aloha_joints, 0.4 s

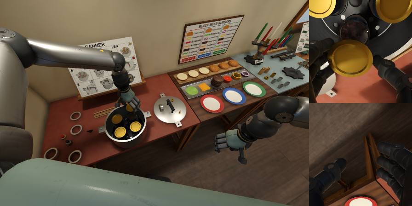R joints 107 65 -126 135 -69 -10 70, 355 -297 1009, 1 1 -100, 6 100 1, 45, tips 0 -30 145, 23 32 147, 0 32 147, -23 33 147. L joints 101 38 -122 100 -64 5 45, 524 233 993, -2 -1 -100, 25 97 -1, 64, tips 0 27 145, 23 -47 147, 0 -55 147, -23 -46 147. Torso joints 872. Base. Camera 130 11 1591, 59 10 -80, 16 -99 0
[1.763, 0.671, -2.128, 1.743, -1.113, 0.090, 0.792, 0.50, 0.000, 0.027, 0.145, 0.023, -0.047, 0.147, 0.000, -0.055, 0.147, -0.023, -0.046, 0.147, 1.870, 1.126, -2.206, 2.357, -1.210, -0.172, 1.217, 0.36, 0.000, -0.030, 0.145, 0.023, 0.032, 0.147, 0.000, 0.032, 0.147, -0.023, 0.033, 0.147, 0.872, 0.000, 0.000, 0.000]

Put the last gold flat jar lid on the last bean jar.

[1.744, 0.665, -2.149, 1.733, -1.077, 0.073, 0.794, 0.50, 0.000, 0.026, 0.145, 0.023, -0.047, 0.147, 0.000, -0.054, 0.147, -0.023, -0.047, 0.147, 1.869, 1.126, -2.206, 2.357, -1.210, -0.172, 1.217, 0.36, 0.000, -0.030, 0.145, 0.023, 0.033, 0.147, 0.000, 0.032, 0.146, -0.023, 0.033, 0.147, 0.873, 0.000, 0.000, 0.000]
